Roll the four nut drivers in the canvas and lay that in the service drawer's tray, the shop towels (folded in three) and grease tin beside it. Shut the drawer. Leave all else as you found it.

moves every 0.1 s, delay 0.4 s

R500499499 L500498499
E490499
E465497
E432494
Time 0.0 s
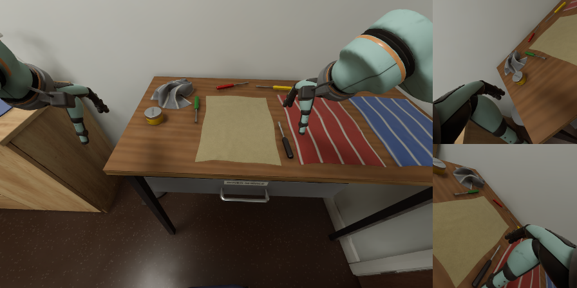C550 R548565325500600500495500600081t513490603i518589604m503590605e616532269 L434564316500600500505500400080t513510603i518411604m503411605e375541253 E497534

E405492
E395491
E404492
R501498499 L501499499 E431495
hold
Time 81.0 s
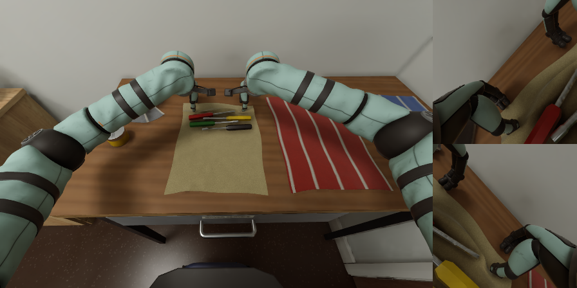C554 R523598359500600502500498600030t513518605i518561605m504561606e584557291 L481597359500600502500502400029t512482604i517440605m503440605e422568290 E500539

R500500500
R500500501
R500500502501500500500
R500500504502500500500
R500500504502500500500 L500498499
R500501504502500500500
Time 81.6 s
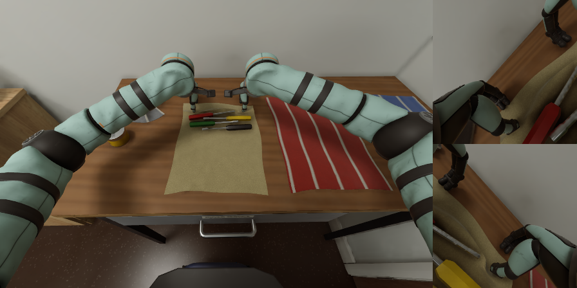C554 R523598360500600502500498600030t513518605i518561605m504561606e584558291 L481598360500600502500502400029t512482604i517440605m503440605e422568290 E500539

R500501503502500500500 L500497499
R500500502t500501500
R500497500 L500497498
R500494498500500500500 L500497497
R500491497499500500500 L500496497
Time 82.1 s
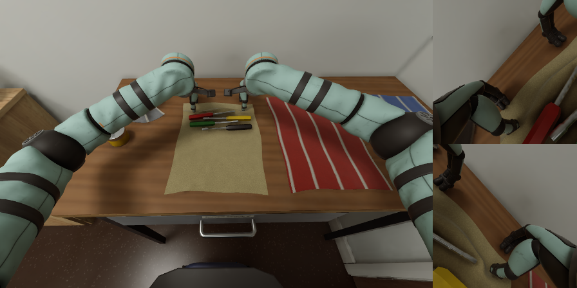C554 R523598362500600504500496600031t513517605i518561605m504561606e583558291 L481598360500600502500502400029t512482604i517440605m503440605e422568291 E500539

R500490496 L499496496
R500493494499500500500 L499497495
R500496492498501500500 L500499496
R500498491 L500499497499500500500
R500500490499500499500 L500499496
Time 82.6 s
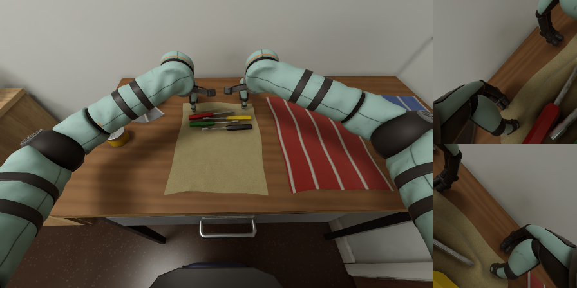C554 R523596362500600504500496600030t513518605i518561605m504561606e583557291 L481597359500600502500502400029t512482604i517440605m503440605e422568290 E500539

R500500491
R500500493 L500499497
R500501495 L500499498
R500502497 L500500499
R500503498 L500500499
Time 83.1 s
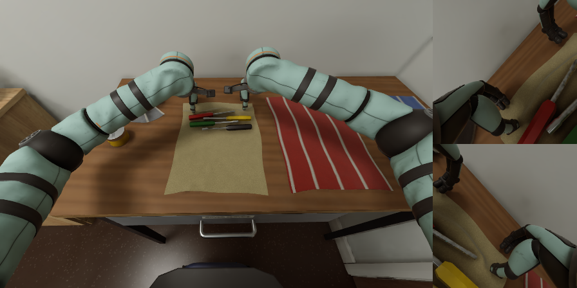C554 R523595358501600502500498600030t513518605i518561605m504561606e585556291 L481597357500600501500501400029t512482604i517440605m503440605e421568290 E500539

R500504499 L500500499
R500504499 L500500498
R500502498
R499500498
hold
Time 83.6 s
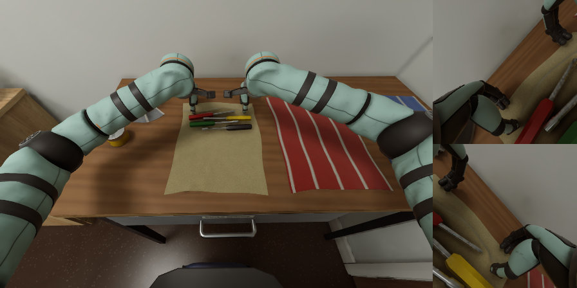C554 R523597356501600502500498600030t513518605i518561605m504561606e585557290 L481598357500600501500501400029t512482604i517440605m503440605e421569290 E500539

hold
L500499500
R500501499501500499500 L500501499
R500502499502500499500t500499500 L500503499
R500503499502500499500 L500505499
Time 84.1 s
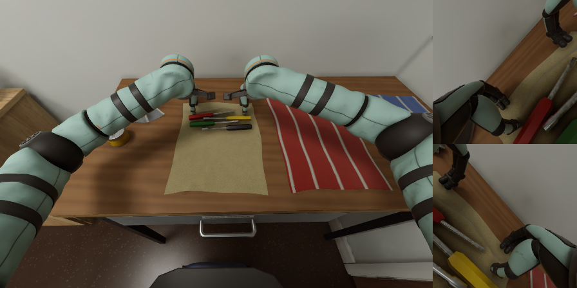C554 R523598357501600501500499600029t512519604i518561605m504561606e585558290 L481598357500600501500501400029t512482604i517440605m503440605e421569290 E500539

R500503499502500499500t501498500
R500503500502500499500 L499504500
Lt501502500
Rt501497501 L500503500
R500504500 Lt501502501m501499500
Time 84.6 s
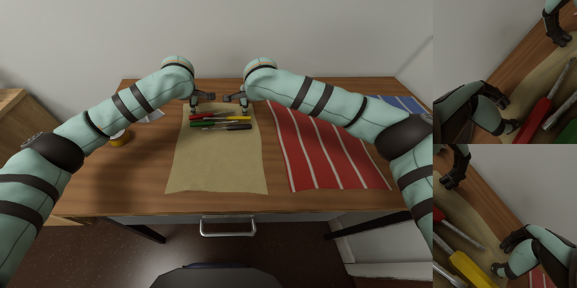C554 R523598357503600504500496600029t512520604i518561605m504561606e585559291 L481599358501600502500502400029t512481604i517439605m503440605e421570291 E500539

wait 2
Rt501497501
Rt501500501i500499500m500499500 Lt501498500i500502500m500501500
R500503499t501505499i500496499m500497499 L500503499t501494499i500505499m499502500
Rt501511498i500492499m500495499 L500502499t501489497i500507498m500504499
Rt501512497i500492498m500495498 Li500506499
R500502500t501512498i500493499m500496499 L499502500t501488497i500507499m500504499
Rt500495502i500504501m500501501
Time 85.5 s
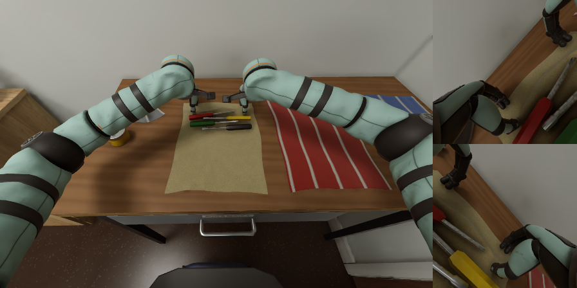C554 R523598357503600505500495600027t512520604i518559605m504560605e585558291 L482598358501600501500501400027t512480604i517441605m504440605e421569291 E500539

Rt500490503 L500502498t500496500m500502500
R501501499t500487503 Lt500501501i500500501
R501503498t500487502 L500502498t500504502i500498501m500501501
R500503498t500487502 L499502498499500501500t500504502
Ri500499500m500499500 L499503498t500504502i500498501
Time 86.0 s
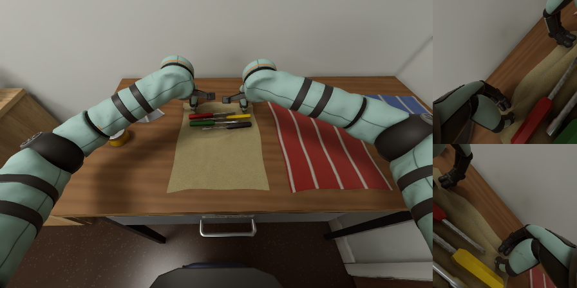C554 R523599357503600505500495600013t513530602i518554604m504556605e585558291 L481599357501600502500502400007t513467601i517450604m504444604e421569290 E500539

Rt500493502i499500500 Lt500505501i500497501m500499501
R500504498t500501500i500497499m500498499 Lt499507501i500495501
Rt500506499i500495499m500497499 Lt499508501m500498501
R500503499t500507499i500495499 L500504499t499508501i500494501
R500503500 Lt500507502
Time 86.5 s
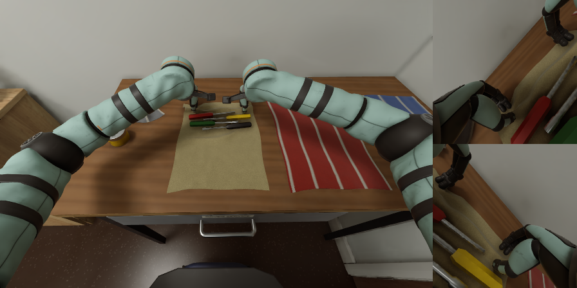C554 R523598357503600505500495600020t513525603i518557605m504557605e585559291 L481599357500600501500501400009t513469603i517449604m504446604e421569290 E500539

Rt501509498i500495499m500497499 Lt500501501i500499501
R500503500t501506498m500497499 L500504499t501496500i500502500m500501500
Rt501503500i500498500 L500504498t501491498i500506499m500503499
R500502499t500498501i500501501m500499501
Rt500495502i500502501m500500501 L499503499t501494498
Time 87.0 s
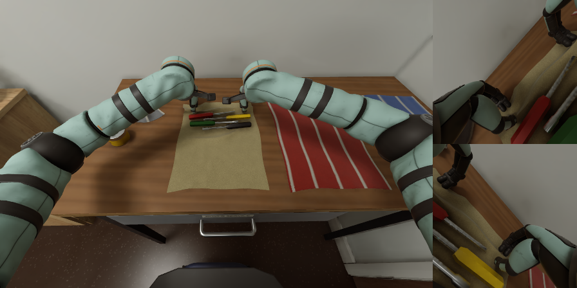C554 R523599356503600505500495600009t513531603i517552604m504554604e586559291 L481599357500600501500501400017t513475604i517445605m504445605e421569291 E500539

R500503499i500502501 Lt500500501i500500501m500501500
Rt499495502 Lt499500500i500501500
R500503498t499493502i500503501m500501501 L500503498m500501500
R501502498t499494502i500504501 Lt500494498i500504499m500503500
R501503498t500498501i500501500m500499500 L500503498t501495499
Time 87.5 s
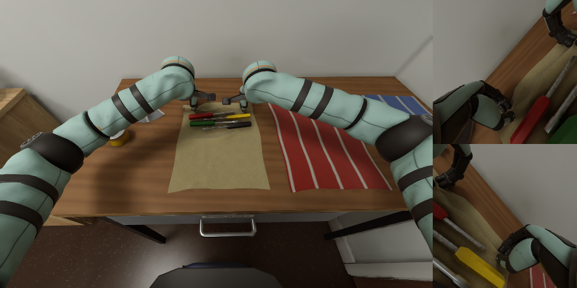C554 R523599356503600506500494600003t514535602i517549604m504551604e586559291 L481599357500600501500501400005t513467603i517451604m504448604e421569290 E500539

Rt500502500i500498500 L500503498
L500504498t500498500
R500503498t501506498i500494499m500497499 Lt501495499i500504499m500502500
Rt501510496i500492497m500496498 L500504498t500496499
Rt502514494i500490496m500494498 Lt501491496i500507498m500504499
R501503498 L499504498t501491496
